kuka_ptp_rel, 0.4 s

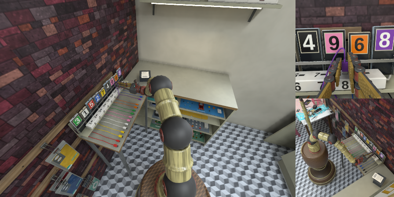R joints 24 35 37 68 114 72 35, 850 -96 118, 80 60 0, 60 -80 1, 15. Torso joints 112. Base. Camera 45 143 765, 58 -39 -72, -56 -83 0

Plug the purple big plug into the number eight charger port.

PTP_REL {A1 -0.14, A2 0.35, A3 0.23, A4 -0.06, A5 0.25, A6 0.09, A7 -0.49}
GRIP(0.0)
